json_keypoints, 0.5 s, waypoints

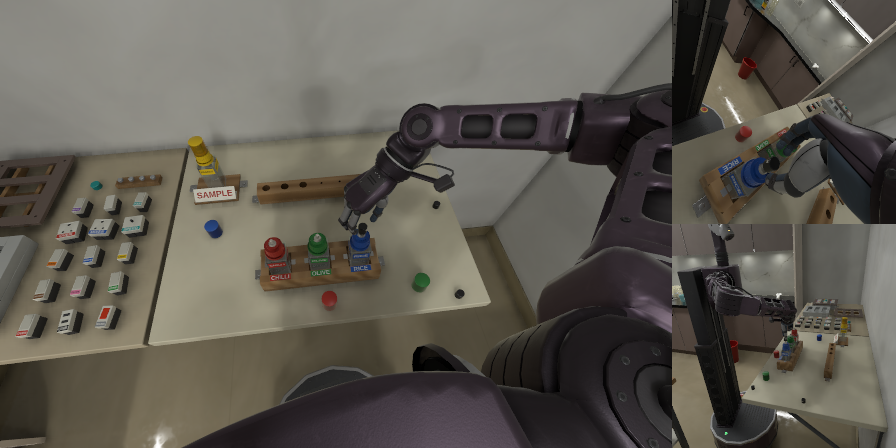R 384 -170 189, 1 2 -100, -18 98 1, 32, tips 13 17 104, 20 62 105, 6 62 106, -8 34 55, -18 33 49. Base. Head -19 58. Camera 117 -25 656, 51 -17 -84, -32 -95 0
{"arm": {"points": [383.8, -171.8, 308.8, 389.1, -195.6, 188.4, 379.9, -144.4, 189.1], "thumb": [12.6, 17.2, 104.2], "index": [20.2, 61.8, 105.3], "middle": [5.8, 61.8, 105.6], "ring": [-8.4, 33.7, 55.2], "little": [-18.3, 33.0, 49.5]}, "base": [0.0, 0.0, 0.000], "head": [-0.325, 1.004]}

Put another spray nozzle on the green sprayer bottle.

{"arm": {"points": [349.6, -216.5, 299.3, 359.0, -239.0, 179.0, 341.6, -189.9, 179.7], "thumb": [12.7, 16.9, 104.2], "index": [20.1, 61.9, 105.3], "middle": [5.8, 61.9, 105.5], "ring": [-8.4, 33.8, 55.2], "little": [-18.0, 32.8, 49.2]}, "head": [-0.323, 1.005]}
